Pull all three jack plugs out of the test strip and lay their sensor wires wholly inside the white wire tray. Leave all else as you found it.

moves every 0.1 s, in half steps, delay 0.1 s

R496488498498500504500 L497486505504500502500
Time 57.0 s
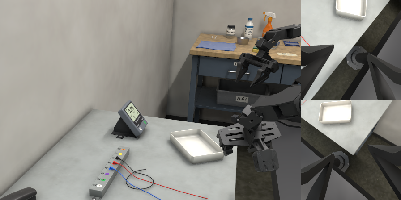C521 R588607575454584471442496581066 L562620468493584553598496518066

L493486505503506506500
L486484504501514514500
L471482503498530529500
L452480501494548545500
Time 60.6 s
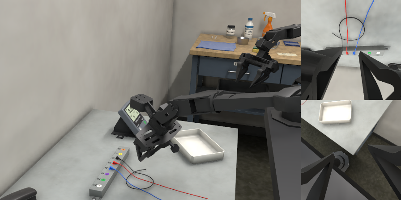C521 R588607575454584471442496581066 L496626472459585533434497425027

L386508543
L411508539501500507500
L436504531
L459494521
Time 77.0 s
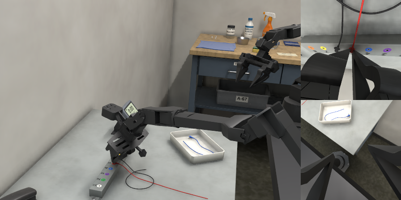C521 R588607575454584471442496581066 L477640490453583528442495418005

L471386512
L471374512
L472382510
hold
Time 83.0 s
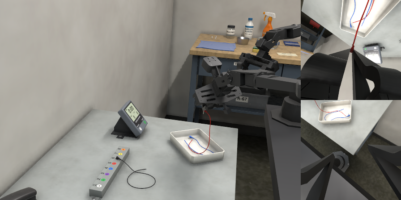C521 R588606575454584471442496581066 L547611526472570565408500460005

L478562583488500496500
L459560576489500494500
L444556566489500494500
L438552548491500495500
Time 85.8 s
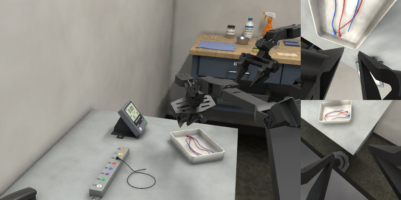C521 R588606575454584471442496581066 L529629532475584548411499455030

L374450410512478511500
L377450412511478513500
L383450413511478513500
L386448412511478513500
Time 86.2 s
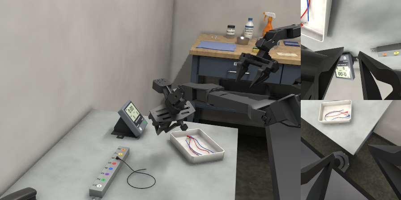C521 R588606575454584471442496581066 L510629517466583545417497444030

L387448410510478512500
L386450412510478512503
L390460425510480512500
L402474445510484512500
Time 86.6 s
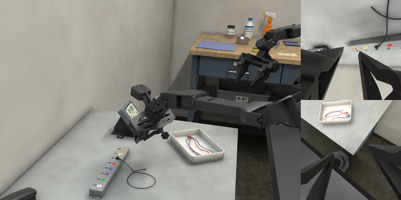C521 R588606575454584471442496581066 L493630503459581542425496434030

L426486474508490511500
L451498499
L474492511
hold
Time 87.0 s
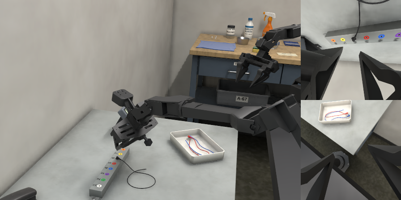C521 R588606575454584471442496581066 L481631495453579540431496428033

hold
hold
hold
hold
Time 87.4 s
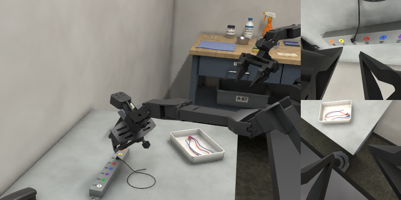C521 R588606575454584471442496581066 L480633496453579540431496428033

hold
hold
hold
hold
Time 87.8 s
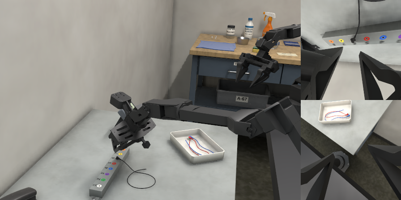C521 R588606575454584471442496581066 L480633496453579540431496428033

hold
hold
L491470509
L490476510
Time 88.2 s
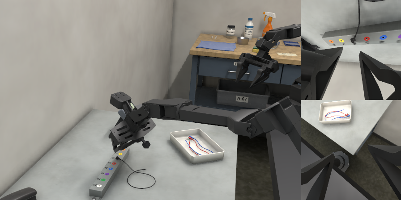C521 R588606575454584471442496581066 L480633496453579540431496428033

L489484512502500505500
L488496514
L489504517
L493508517503500504500
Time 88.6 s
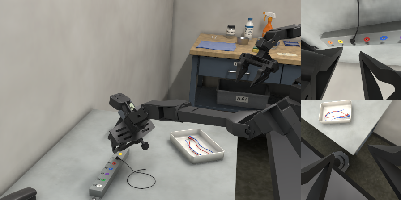C521 R588606575454584471442496581066 L479635496453579539431495428033

L496506516
L496500516
L496496516506500506467
L498492512
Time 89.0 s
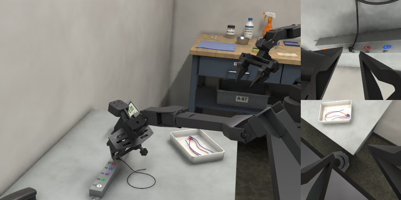C521 R588606575454584471442496581066 L479640497453580538431494428033

hold
L498490508
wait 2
L495480509
L494468511
L490452515
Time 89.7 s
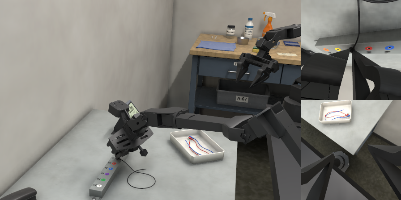C521 R588606575454584471442496581066 L479640497453579539431494428005

L488434518
L484414521
L483396523
L483384523
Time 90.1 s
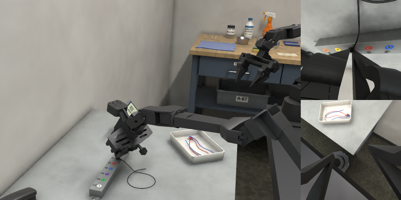C521 R588606575454584471442496581066 L479640497455582536431494428005

L483374523
L483384523
L492412514
hold
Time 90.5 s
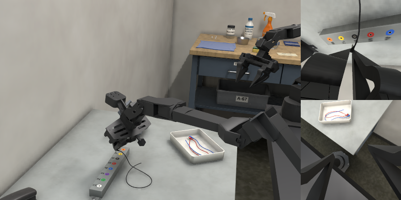C521 R588606575454584471442496581066 L477633499455581537431495428005

hold
L502424513510504510500
L508410518514506512500
L522382527519510515500
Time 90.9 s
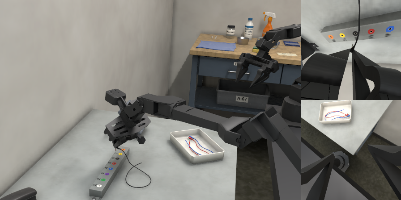C521 R588606575454584471442496581066 L477632499455581538431495428005

L537360536525512518500
L559346550530516521500
L576342561532518521500
L593346568532518521500
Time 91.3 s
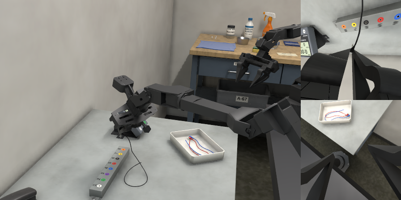C521 R588606575454584471442496581066 L480622502453576545428497430005

L603352571530518521500
L607356571530518521500
L607356571531516519500
L605356567531514519500
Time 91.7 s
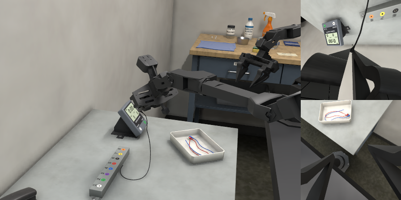C521 R588606575454584471442496581066 L496605514452564560421499438005

L605358563531514519500
L606358561529514518500
L607358559530516516500
L608358558532516517500
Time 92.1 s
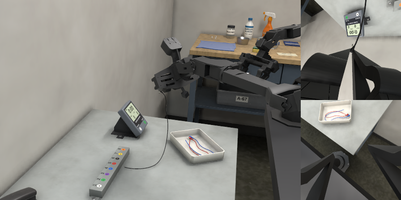C521 R588606575454584471442496581066 L512592525453553570417501444005

L606354557532516517500
L602350555534514518500
L600346551534514518500
L588342543532514517500
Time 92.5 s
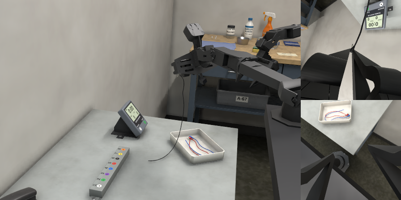C521 R588606575454584471442496581066 L527580535456543579413501451005

L576342532530512516500
L559346520526510514500
L544362510523508512500
L536374508520506509500
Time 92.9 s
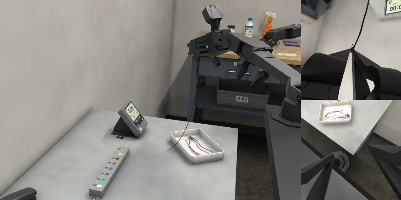C521 R588606575454584471442496581066 L538564542459531586410500457005

L529392509516506508500
L527410510514506508500
L526424507
L520440504
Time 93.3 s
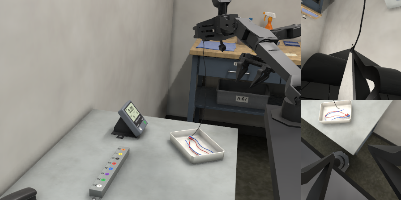C521 R588606575454584471442496581066 L542551544461525589409500460005

L514454499
L511462497507502504500
hold
hold
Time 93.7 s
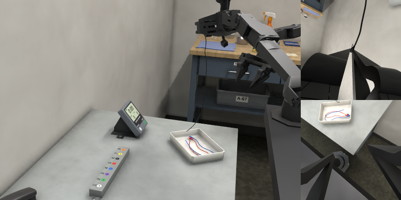C521 R588606575454584471442496581066 L543549544461524589408500460005

hold
hold
hold
hold
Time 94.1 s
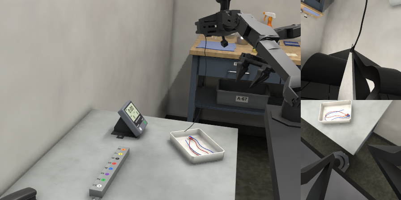C521 R588606575454584471442496581066 L543549544461524589408500460005

hold
hold
hold
hold
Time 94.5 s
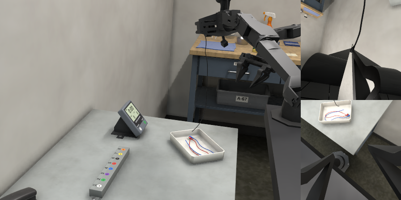C521 R588606575454584471442496581066 L543549544461524589408500460005

hold
hold
L512478495505502503500
L515494497502502501500
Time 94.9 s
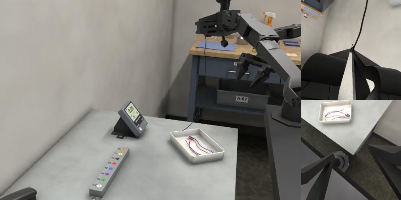C521 R588606575454584471442496581066 L543549544461524589408500460005

L521522500495502497500
L522540501489502494500
L512554502488500493500
L500564504483500493500
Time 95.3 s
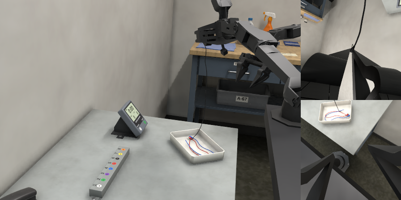C521 R588606575454584471442496581066 L543557546462530588408500461005

L490576497481500492500
L489590487480500491500
L503586461480500491500
L519570435483498493500
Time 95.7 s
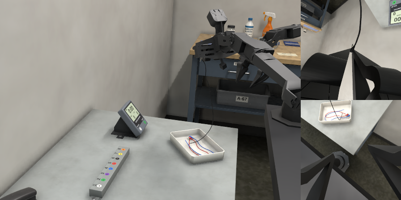C521 R588606575454584471442496581066 L544575547465544583408500461005

L536536415491500495500
L543516407495500497500
L536524408493502496500
L519536413491502495500
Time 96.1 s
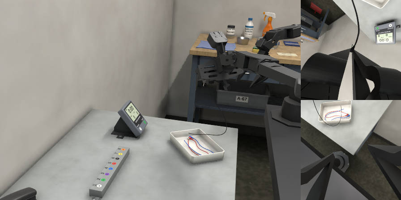C521 R588606575454584471442496581066 L547591535467555577408499461005

L490546425489502494500
L460550440489500494500
L434554467489498494500
L422554497489498494500
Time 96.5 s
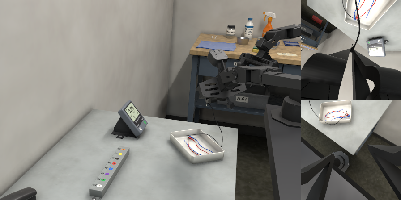C521 R588606575454584471442496581066 L547603524471564571407499463005

L425570530486500492500
L432566554486502492500
L444562570485502494500
L461562577485502494500
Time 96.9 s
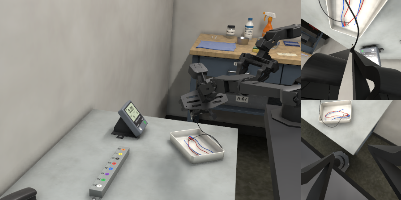C521 R588606575454584471442496581066 L536618528474572564407500463005

L486560581487502495500
L508556582488502496500
L532550576488502496500
L545542565490504497500
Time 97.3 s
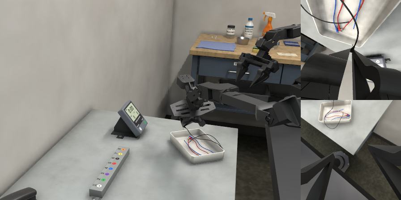C521 R588606575454584471442496581066 L532632538477579556407500463005

L537530545494502499500
L520516526498502499500
L504498514502500501500
L495484509
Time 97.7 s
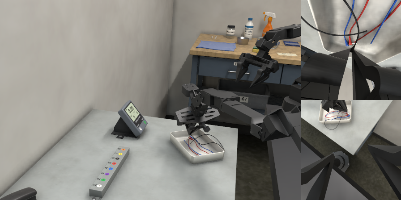C521 R588606575454584471442496581066 L539642544480584551406500465005

hold
hold
L494456508508498502500
L492440507512498504500
L488406505517498507500
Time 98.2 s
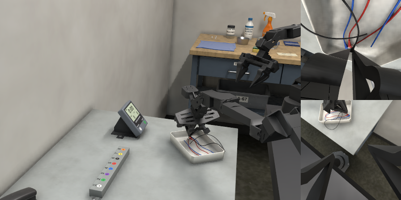C521 R588606575454584471442496581066 L539643544481584550406500465005

L483368502525498509500
L477322497532498513500
L472294494538500514500
L470288488538500514500
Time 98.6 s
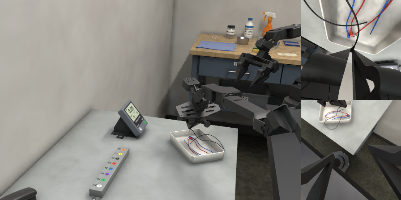C521 R588606575454584471442496581066 L538632544478580556407500464005

L471292487538500514500
L474296484535498514500
L477298483535500514500
L478300481535500514500
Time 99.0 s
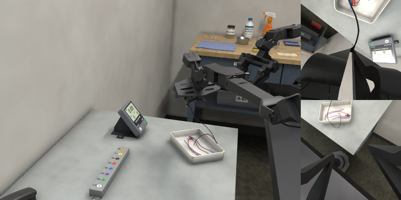C521 R588606575454584471442496581066 L534609542474569567407500464005

L475296480537500515500
L473296479537498515500
L474302477537498515500
L480328478532500513500
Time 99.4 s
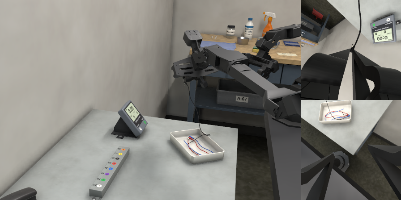C521 R588606575454584471442496581066 L530589541471559576407500464005

L486356479526500511500
L493388483
L499410486
hold
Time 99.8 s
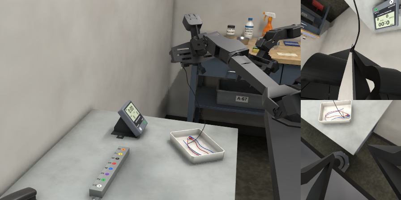C521 R588606575454584471442496581066 L528577539469552580407500464005

hold
hold
hold
hold
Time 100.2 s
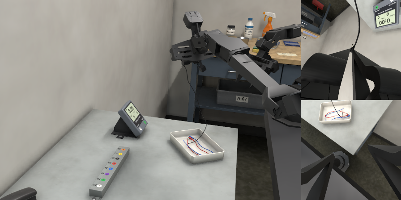C521 R588606575454584471442496581066 L528575539469551580407500464005

hold
hold
hold
hold
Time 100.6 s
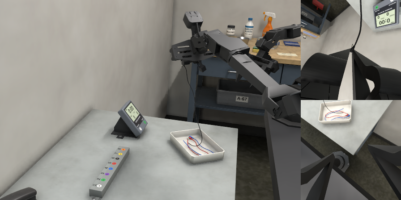C521 R588606575454584471442496581066 L528575539469551580407500464005

hold
hold
hold
hold
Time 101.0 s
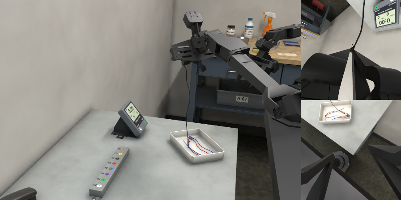C521 R588606575454584471442496581066 L528575539469551580407500464005

hold
hold
hold
hold
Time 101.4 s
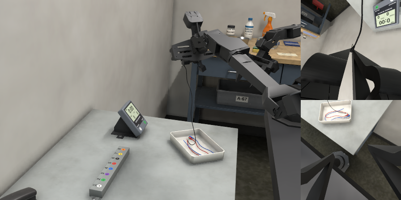C521 R588606575454584471442496581066 L528575539469551580407500464005

hold
hold
hold
L506452485509500505500
